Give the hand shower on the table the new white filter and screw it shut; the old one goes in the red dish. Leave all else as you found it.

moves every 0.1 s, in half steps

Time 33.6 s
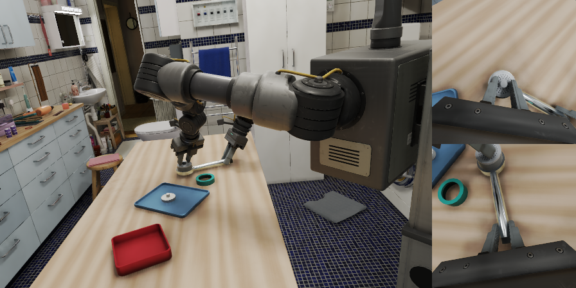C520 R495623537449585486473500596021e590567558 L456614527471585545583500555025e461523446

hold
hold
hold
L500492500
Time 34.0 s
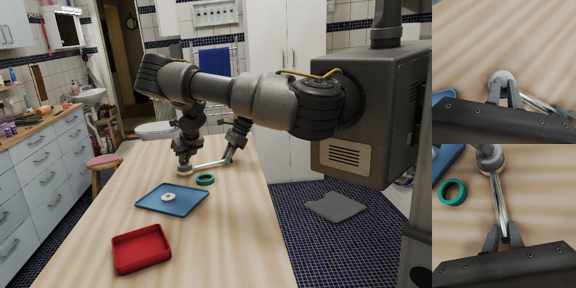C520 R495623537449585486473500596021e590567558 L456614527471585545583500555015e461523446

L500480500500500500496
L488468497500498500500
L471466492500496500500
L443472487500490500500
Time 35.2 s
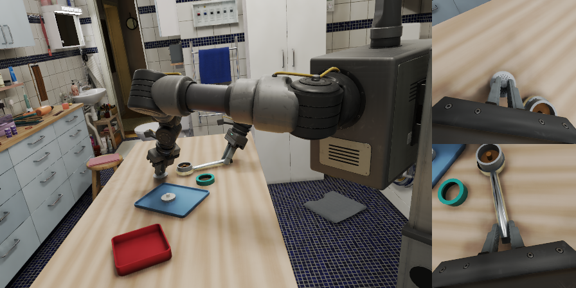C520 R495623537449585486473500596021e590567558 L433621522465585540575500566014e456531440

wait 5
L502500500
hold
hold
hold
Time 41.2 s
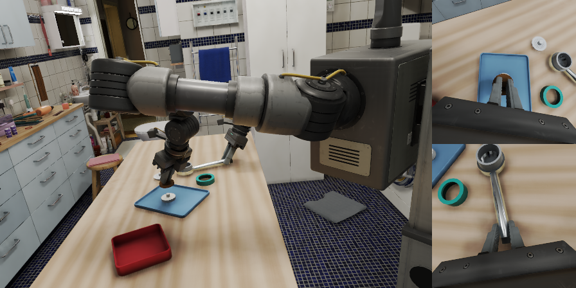C520 R495623537449585486473500596021e590567558 L447606471460585534564500576010e449520401

L481500391500482500500e500518399
L481500389500482500500e507516394
L481500389500484500500e513522389
L481502387498484500500
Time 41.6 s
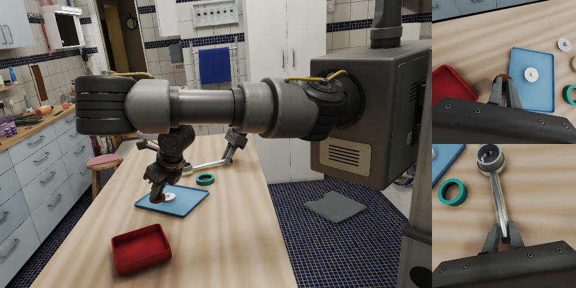C520 R495623537449585486473500596021e590567558 L443606448456585530555499584010e450524379

L481502387498484500500
L481500387500482500500
L481500389500482500500
L482504395500484500500
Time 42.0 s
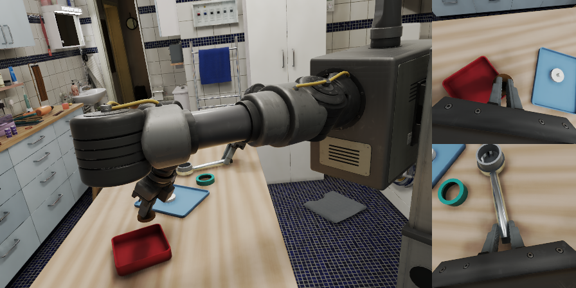C520 R495623537449585486473500596021e590567558 L440606426453585524545499590010e458533354

L486514414498488500500
L491524444498492502500
L495522473500494502500
L499512492
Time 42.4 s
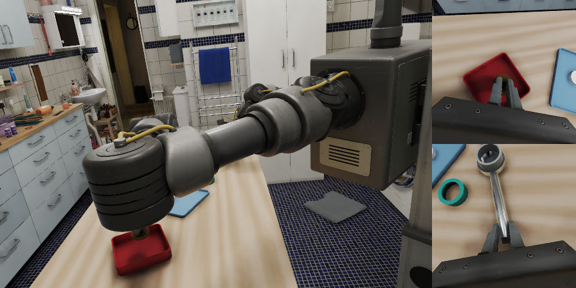C520 R495623537449585486472500596021e590567558 L438610415451585522540499592010e466542342

hold
hold
L500512500
L500526500
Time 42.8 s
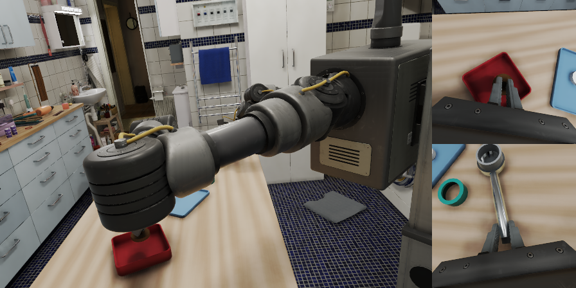C520 R495623537449585486473500596021e590567558 L438612415451585521539499592010e466542341

L500538500498500500500
L502542500
L502536500
L500526500
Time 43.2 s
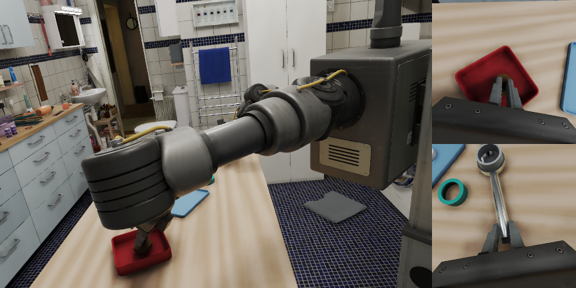C520 R495623537449585486473500596021e590567558 L438619415451585520539500592010e465542342

L500512500
hold
hold
L502500500500500500514
hold
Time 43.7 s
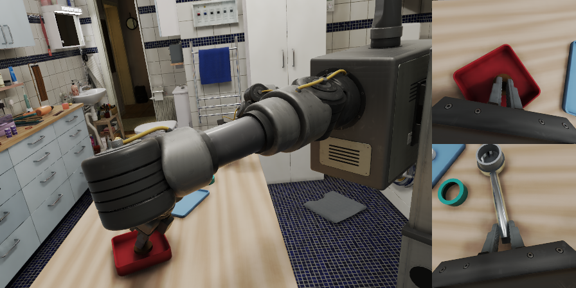C520 R495623537449585486473500596021e590567558 L438620415451585521539500592010e465542342

hold
hold
L500496500
L500482500
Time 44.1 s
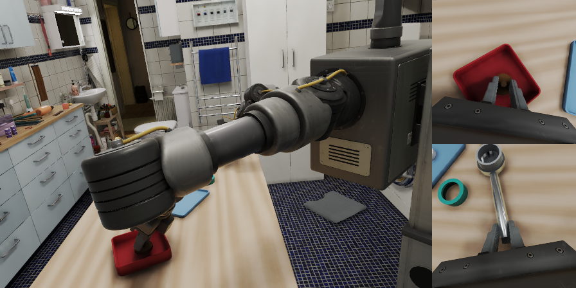C520 R495623537449585486473500596021e590567558 L438620415451585521539500592024e465542342

L500464502
L500444516500502500500
L500434532500504500500
L498448566500508502500
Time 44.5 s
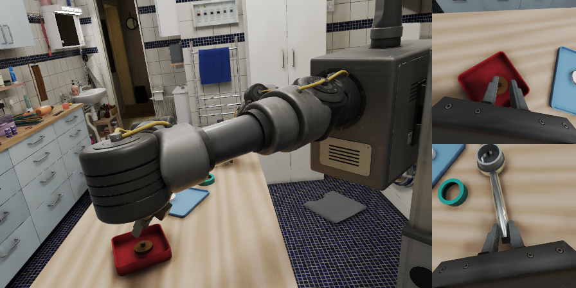C520 R495623537449585486473500596021e590567558 L438610418452585522541500591024e463540345

L499474595500512502500e449462589
L505492609502514502500e447462608
L513500612502516502500e452470615
L519498611502516502500e462468614
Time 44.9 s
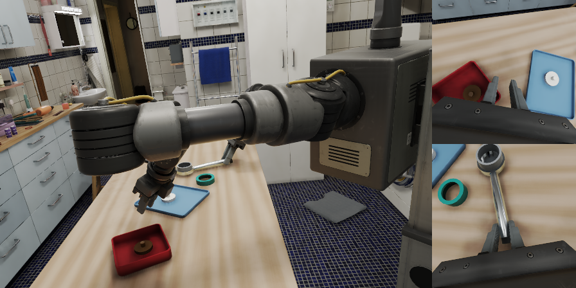C520 R495623537449585486473500596021e590567558 L439607439452584527549500587024e453532365

L527500608502516502500e470476615
L529498606502514502500
L531498607502514502500
L532504603502514502500
